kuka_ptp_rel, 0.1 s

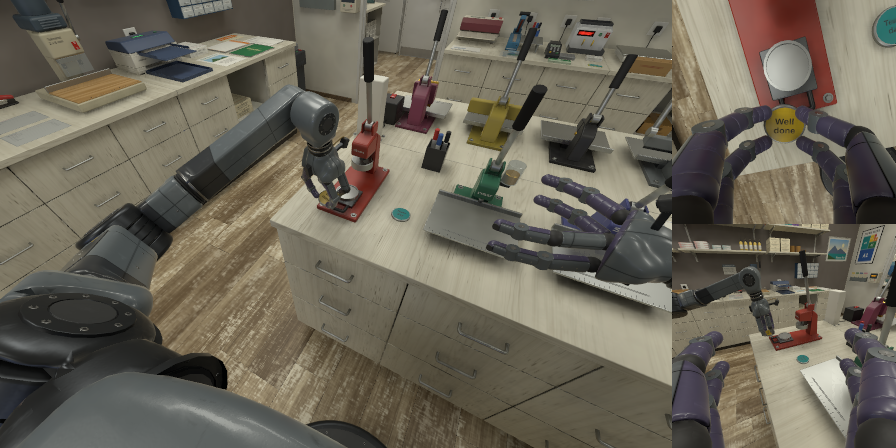R joints 6 16 9 135 84 -80 56, 571 -92 1137, 36 91 -18, 93 -37 1, 151, tips 22 -87 176, 22 87 176, -22 87 176, -22 -87 176. L joints 37 54 -25 95 -124 97 -89, 654 349 945, 22 4 -97, -29 -95 -11, 28, tips 23 23 175, 22 -25 175, -22 -25 175, -22 27 176. Torso joints 635. Camera 121 38 1458, 61 33 -72, 47 -88 0

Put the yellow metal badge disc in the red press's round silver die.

L: PTP_REL {A1 1.94, A2 -0.94, A3 -1.23, A4 -1.76, A5 -0.47, A6 -0.18, A7 -4.35}
L: GRIP(12.9)
